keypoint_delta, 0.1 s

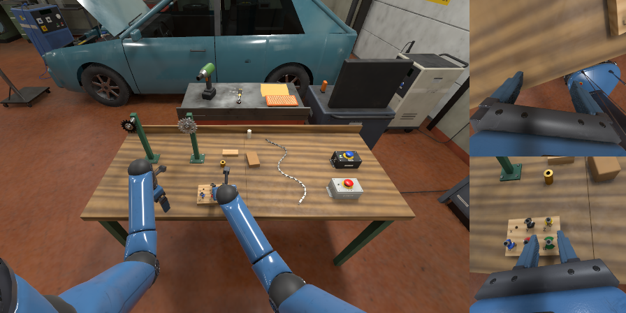R -52 741 520, -12 76 64, 98 1 18, 38. L -329 751 463, 0 100 2, 84 2 -54, 94. Camera 822, 0 71 70, 100 0 0

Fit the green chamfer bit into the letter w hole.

R501462491 L500500500
